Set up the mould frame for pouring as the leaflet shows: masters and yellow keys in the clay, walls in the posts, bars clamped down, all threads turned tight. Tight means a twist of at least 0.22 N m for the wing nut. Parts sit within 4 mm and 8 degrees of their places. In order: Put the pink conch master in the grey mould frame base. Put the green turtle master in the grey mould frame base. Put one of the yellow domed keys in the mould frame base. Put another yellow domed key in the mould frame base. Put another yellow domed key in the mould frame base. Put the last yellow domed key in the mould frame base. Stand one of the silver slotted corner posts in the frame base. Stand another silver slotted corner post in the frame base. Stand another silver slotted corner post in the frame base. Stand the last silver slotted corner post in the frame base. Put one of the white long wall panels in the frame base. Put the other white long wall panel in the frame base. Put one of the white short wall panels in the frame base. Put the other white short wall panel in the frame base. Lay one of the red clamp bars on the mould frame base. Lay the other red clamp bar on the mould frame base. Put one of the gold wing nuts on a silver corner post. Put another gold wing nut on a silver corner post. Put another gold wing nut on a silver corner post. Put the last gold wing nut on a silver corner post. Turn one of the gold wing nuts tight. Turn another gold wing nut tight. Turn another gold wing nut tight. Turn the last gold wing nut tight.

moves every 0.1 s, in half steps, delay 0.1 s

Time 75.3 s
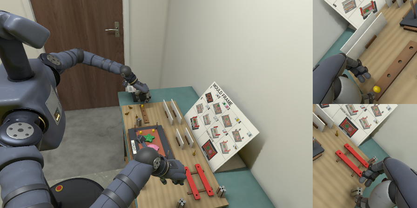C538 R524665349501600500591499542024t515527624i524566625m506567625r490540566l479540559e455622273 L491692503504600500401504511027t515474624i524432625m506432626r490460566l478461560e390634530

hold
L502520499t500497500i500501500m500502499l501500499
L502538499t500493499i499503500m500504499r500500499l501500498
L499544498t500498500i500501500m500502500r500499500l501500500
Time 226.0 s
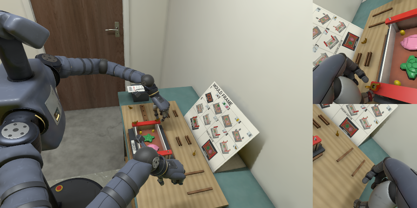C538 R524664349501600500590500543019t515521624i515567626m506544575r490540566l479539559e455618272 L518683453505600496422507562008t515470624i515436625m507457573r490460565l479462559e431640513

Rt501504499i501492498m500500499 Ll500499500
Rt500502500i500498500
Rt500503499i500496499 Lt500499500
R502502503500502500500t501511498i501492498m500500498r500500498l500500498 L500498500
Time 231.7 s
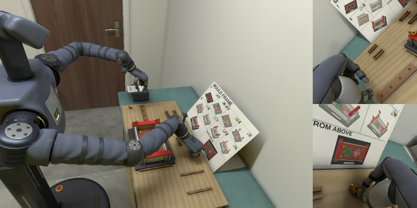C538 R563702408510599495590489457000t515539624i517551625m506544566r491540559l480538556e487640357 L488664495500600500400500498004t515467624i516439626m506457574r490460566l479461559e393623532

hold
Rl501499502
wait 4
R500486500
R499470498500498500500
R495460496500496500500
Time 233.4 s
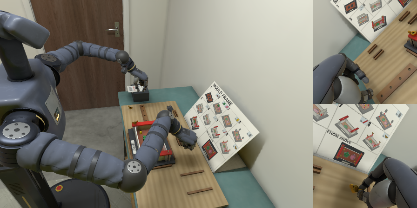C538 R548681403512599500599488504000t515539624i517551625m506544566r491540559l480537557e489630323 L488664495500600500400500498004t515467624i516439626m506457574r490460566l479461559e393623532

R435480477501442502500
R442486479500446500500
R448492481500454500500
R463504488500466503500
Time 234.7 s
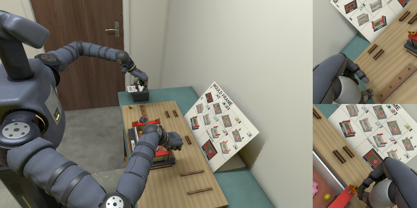C538 R530679397508599507583489554000t515539624i517551625m506544566r491540559l480537557e482627302 L488664495500600500400500498004t515467624i516439626m506457574r490460566l479461559e393623532

R503512498506500505500
R502514499505500504500
R500514500e501496502
R500512500
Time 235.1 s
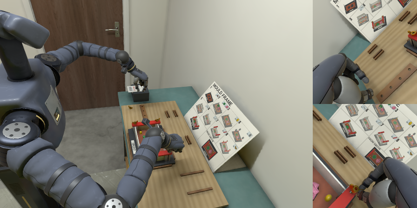C538 R530681397504599512584490554000t515539624i517551625m506544566r491540559l480537557e482628302 L488664495500600500400500498004t515467624i516439626m506457574r490460566l479461559e393623532

R500508500
R502506499
hold
hold
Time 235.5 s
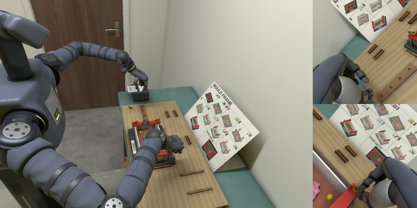C538 R531682397504599512584490554000t515539624i517551625m506544566r491540559l480537557e482628302 L488664495500600500400500498004t515467624i516439626m506457574r490460566l479461559e393623532

R501502502
R500504503
R496504501
R496502498
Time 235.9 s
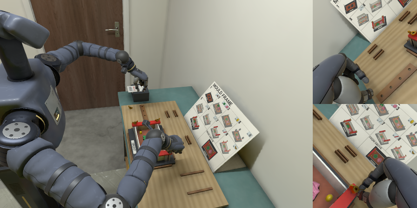C538 R531682397504599512584490554000t515539624i517551625m506544566r491540559l480537557e482628302 L488664495500600500400500498004t515467624i516439626m506457574r490460566l479461559e393623532

R499502496
hold
R502504499
R503504500
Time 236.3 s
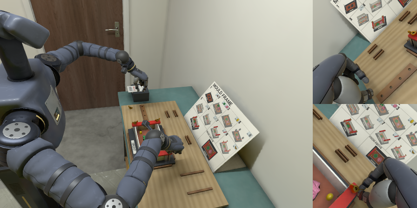C538 R530683397504599512584490554000t515539624i517551625m506544566r491540559l480537557e481628301 L488664495500600500400500498004t515467624i516439626m506457574r490460566l479461559e393623532

R500506503
R500506500
R499506498
hold
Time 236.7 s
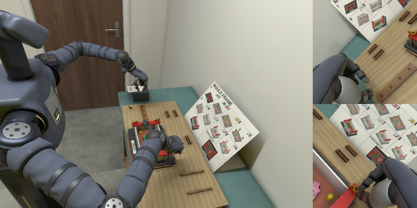C538 R530683397505599512584490554000t515539624i517551625m506544566r491540559l480537557e481628302 L488664495500600500400500498004t515467624i516439626m506457574r490460566l479461559e393623532

hold
Rt501507498i501493498 Lt500503500i499497500
Rt500499500i500499500
Rt500498500i500501500 Lt500503500i500497500
Rt500497500i500502500
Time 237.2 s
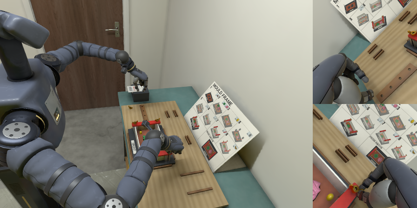C538 R530683397505599512584490554000t515537624i516553626m506544566r491540559l480537557e481629302 L488664495500600500400500498008t515469624i515437626m506457574r490460566l479461559e393623532

Rt500497500i499504500
Rt500495500i499509499m500500502r500500502l500500501
Rt501497500i499511498m500500505l499501501
Rt500499500i499508498m500500506
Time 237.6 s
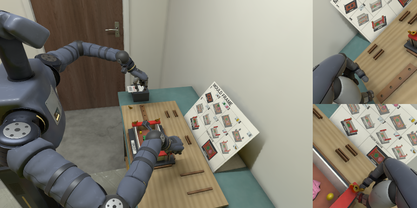C538 R530684397504599512584490554003t515533624i516558625m506544568r491540561l479537558e481629302 L488664495500600500400500498009t515470624i515436626m506457574r490460566l479461559e393623532

Ri499503500m500500505r500500502
Ri500500501l500501501
Rm500500502r500500502
Rr499500502
Rl500500501
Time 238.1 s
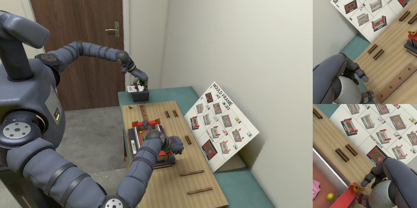C538 R530683397504599512584490554004t515533624i516561625m506544574r490540564l479539559e481629302 L488664495500600500400500498009t515470624i515436626m506457574r490460566l479461559e393623532

Rr500500502
R500494500 L498504501500506500500
R500478500 L496506501502518499500
R500464500 L493508500500532497500
R499458498 L488512501499546498500
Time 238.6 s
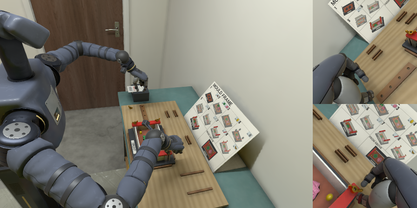C538 R531680397504599512584490554004t515533624i516561625m506544574r490540565l478539560e482627301 L488665495500600500400500507009t515470624i515436626m506457574r490460566l479461559e391623532

R498456494498502501500 L485514504499556498500
R498452487 L486514505498562497500
R495448471498502501500 L488514504498564497500
R493454448496504501500 L485514504498566497500
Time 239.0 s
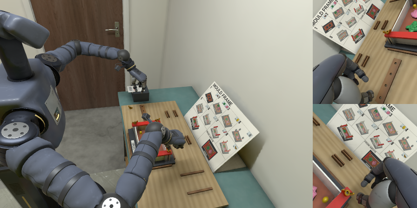C538 R530670395504599511584490553004t515533624i516561625m506544574r490540565l478539560e480622298 L485668496502600499412502547009t515470624i515436626m506457574r490460566l479461559e388623533

R490464424494506502500e466470445 L486514501498566497500
R489480406492508503500e456474438 L486514501498566497500
R486492395492508503500e445482434 L486514501498566497500
R486498392492508503500e437486430 L487516502497566500500
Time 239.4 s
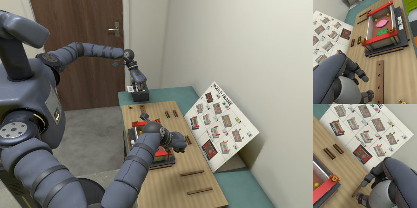C538 R528663377503600506587494549004t515533624i516561625m506544574r490540565l478539560e471617285 L482670496503600496445505583009t515470624i515436626m506457574r490460566l479461559e393626532

R488502394492508503500e437490440 L485516504497566500500
R488502401492508503500e439494449 L486514505497564500500
R490506420494508502500e450490460 L488514504497564500500
R492518446497504502500 L487518502497566500500
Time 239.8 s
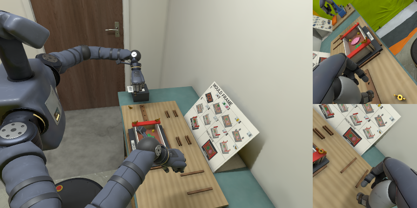C538 R525662355502600501590498544004t515533624i516561625m506544574r490540565l478539560e458615274 L479673497501600492490508599009t515470624i515436626m506457574r490460566l479461559e404630529

R498516471497502502500 L487520502498564501500
R502510489 L488526504498564501500
L491544504498556501500e547510479
L492568503500542503500e536516481
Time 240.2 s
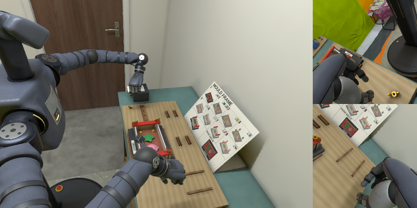C538 R524665349501600500591500542004t515533624i516561625m506544574r490540565l478539560e456615272 L476678497497600491537510592009t515470624i515436626m506457574r490460566l479461559e414633525

L493574500500526503500e524518485
L497560500500512500500e512520489
L500536500
hold
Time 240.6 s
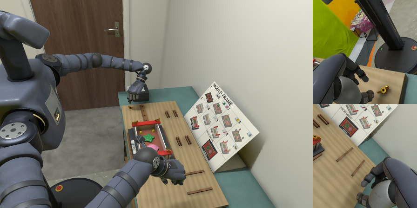C538 R524665349501600500591500542004t515533624i516561625m506544574r490540565l478539560e456615272 L475691498495599491552511585009t515470624i515436626m506457574r490460566l479461559e417637522

hold
L500502500
hold
L500510500
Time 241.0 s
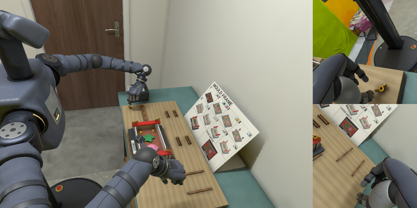C538 R524665349501600500591500542004t515533624i516561625m506544574r490540565l478539560e456615272 L475692498495599491552510585009t515470624i515436626m506457574r490460566l479461559e417638522

L500520497
L499532496
L499538496500502500500
L500536497
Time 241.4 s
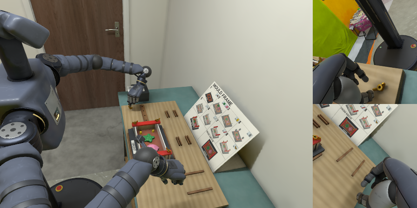C538 R524665349501600500591500542004t515533624i516561625m506544574r490540565l478539560e456615272 L475696497495599491552510585009t515470624i515436626m506457574r490460566l479461559e418640521

L500530500
L500522500
hold
hold
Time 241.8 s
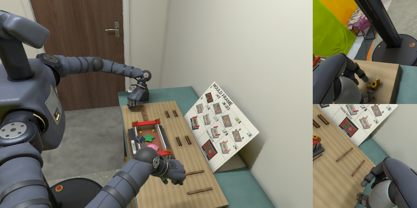C538 R524665349501600500591500542004t515533624i516561625m506544574r490540565l478539560e456615272 L475702497495599491552510585009t515470624i515436626m506457574r490460566l479461559e418642520

hold
Lt500495500i500506500
hold
Lt500495500i500507500
Lt500496500i501507500
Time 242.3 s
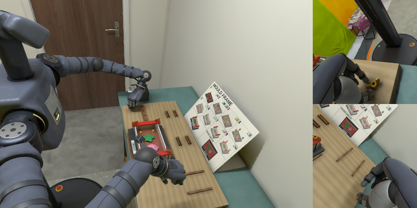C538 R524665349501600500591500542004t515533624i516561625m506544574r490540565l478539560e456615272 L475702497495599491552510585002t515466624i516441626m506457574r490460566l479461559e418642520

Lt500496500i501507500
Lt500496500i501506499
Lt500496500
Lt500497499i500504499
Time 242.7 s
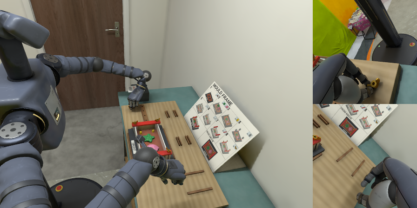C538 R524665349501600500591500542004t515533624i516561625m506544574r490540565l478539560e456615272 L475702497495599491552510585000t515463625i517448626m506457574r490460566l479461559e418642520

Lt501491497i501509497m500500498r500500498l500500499
Lt502486495i503514495m500500497r500500497l500500497
Lt502485494i503515494m500500497l501500497
Ll502502499
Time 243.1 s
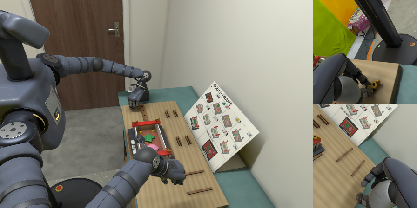C538 R524665349501600500591500542004t515533624i516561625m506544574r490540565l478539560e456615272 L475702497495599491552510585000t515462624i518450625m506457572r490460564l479461557e418642520

Ll502501500
Lt503488496i498513495
Li497512495l501501501
Lt504490497i497511495
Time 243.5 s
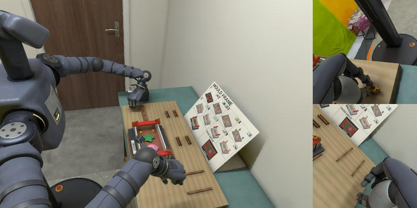C538 R524665349501600500591500542004t515533624i516561625m506544574r490540565l478539560e456615272 L475702497495599491552510585000t513461624i521451625m506457571r490460563l480462557e418642520

Lt506489496i499510496
hold
hold
hold
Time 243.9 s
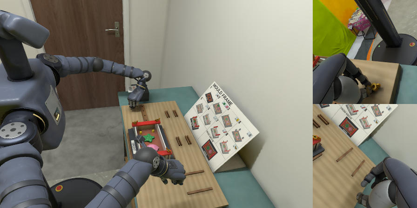C538 R524665349501600500591500542004t515533624i516561625m506544574r490540565l478539560e456615272 L475702497495599491552510585000t513462624i517449625m506457571r490460563l480463558e418642520

hold
L500486500
L500470500
L500464500
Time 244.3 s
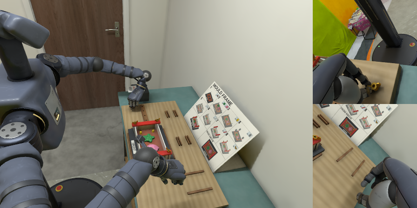C538 R524665349501600499591500542004t515533624i516561625m506544574r490540565l478539560e456615272 L475699497495599491552510585000t513462624i517449625m506457571r490460563l480463558e418640521

L498464501
L498462501
L500460500e499478508
L500458497e502474509
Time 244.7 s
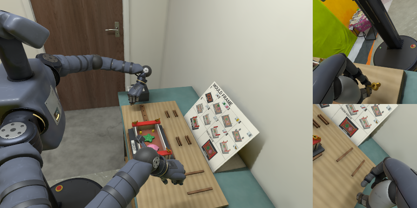C538 R524665349501600500591500542004t515533624i516561625m506544574r490540565l478539560e456615272 L475691497495599491552510585000t513462624i517449625m506457571r490460563l480463558e417637522

L502456493501498502500e502480506
L504452482500496503500e501482504
L507450470498494501500e507484502
L513458448500492500500
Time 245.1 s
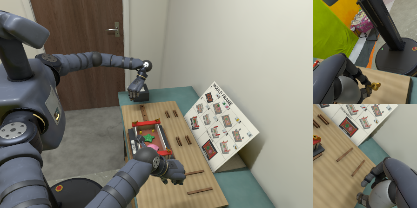C538 R524665349501600500591500542004t515533624i516561625m506544574r490540565l478539560e456615272 L476680494494599491551511586000t513462624i517449625m506457571r490460563l480463558e418633523

L519468426500488500500
L523482407500484500500
R500502500 L526494398500482500500
L526500395499482498500
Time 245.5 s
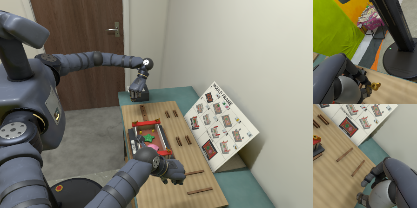C538 R524665349501600499591500542004t515533624i516561625m506544574r490540565l478539560e456615272 L480674477495599491542510590000t513462624i517449625m506457571r490460563l480463558e422635521

L526500395499482498500e532508479
L526500395499482498500e535504476
L526500395499482498500e541504471
L525500393500482500500
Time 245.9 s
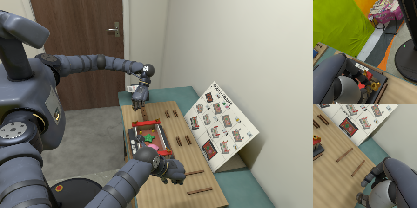C538 R524665349501600499591500542004t515533624i516561625m506544574r490540565l478539560e456615272 L486674454497599491530510595000t513462624i517449625m506457571r490460563l480463558e430636515

L528500394500482500500
L528500394499482498500
L526500395499480498500
L526498395499480498500e545500453
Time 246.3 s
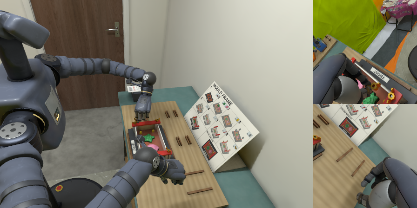C538 R524665349501600499591500542004t515533624i516561625m506544574r490540565l478539560e456615272 L491673431498599490517510598000t513462624i517449625m506457571r490460563l480463558e440639506

L526498395499482498500e547494449
L526500395499482498500e546494445
L527502397499482498500e545494441
L525510403500484497500
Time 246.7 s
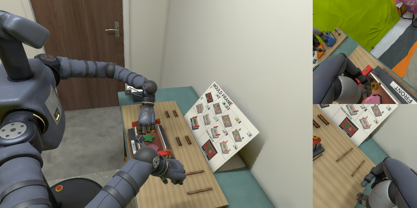C538 R524665349501600499591500542004t515533624i516561625m506544574r490540565l478539560e456615272 L497673408499599489503511599000t513462624i517449625m506457571r490460563l480463558e450638493

L520518417500486497500
L515526446499490498500
L508532474500494500500
L504524492
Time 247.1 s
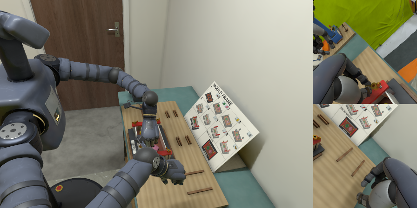C538 R524665349501600500591500542004t515533624i516561625m506544574r490540565l478539560e456615272 L500676393500599490494510599000t513462624i517449625m506457571r490460563l480463558e454640484

hold
hold
hold
L499506496499500496500
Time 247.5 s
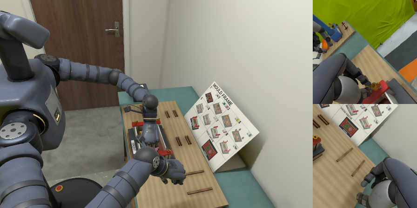C538 R524665349501600500591500542004t515533624i516561625m506544574r490540565l478539560e456615272 L501678392500599490494510599000t513462624i517449625m506457571r490460563l480463558e454640484

L498512491
L498516491500500497500
L499516496500500497500
L500514500
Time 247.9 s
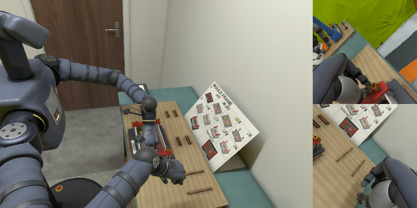C538 R524665349501600500591500542004t515533624i516561625m506544574r490540565l478539560e456615272 L501681391503599490494511599000t513462624i517449625m506457571r490460563l480463558e454642483

hold
L503506500
hold
hold
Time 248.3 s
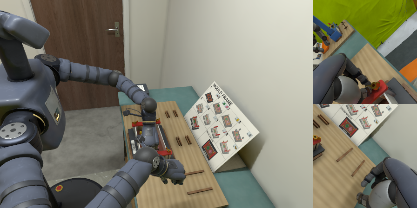C538 R524665349501600500591500542004t515533624i516561625m506544574r490540565l478539560e456615272 L501682391503599489494511599000t514462624i517449625m506457571r490460563l480463558e454642483

L500502503
L497502502
L496504501
L498504497
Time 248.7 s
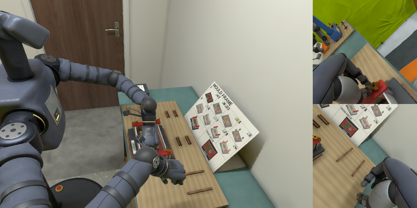C538 R524665349501600500591500542004t515533624i516561625m506544574r490540565l478539560e456615272 L501682391503599489494511599000t514462624i517449625m506457571r490460563l480463558e454643483

L502502496
L503502498
L503502500
L501504502
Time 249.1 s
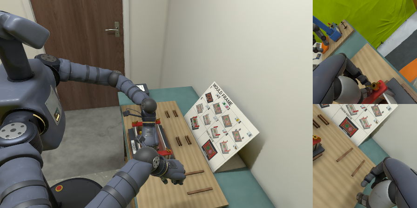C538 R524665349501600500591500542004t515533624i516561625m506544574r490540565l478539560e456615272 L501682391503599490494511599000t514462624i517450625m506457571r490460563l480463558e454643483

L498504501
L498506501
L500506500
hold
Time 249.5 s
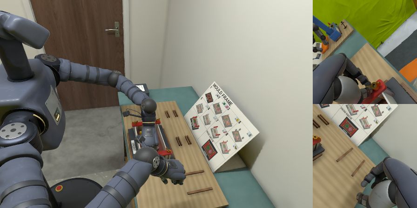C538 R524665349501600500591500542004t515533624i516561625m506544574r490540565l478539560e456615272 L501683391503599489494511599000t514462624i517450625m506457571r490460563l480463558e454643483

hold
Rt500491500i499509500 Lt503494498i501506498
Lt501500500i500499500
Lt500501500
Lt500503500i499497500
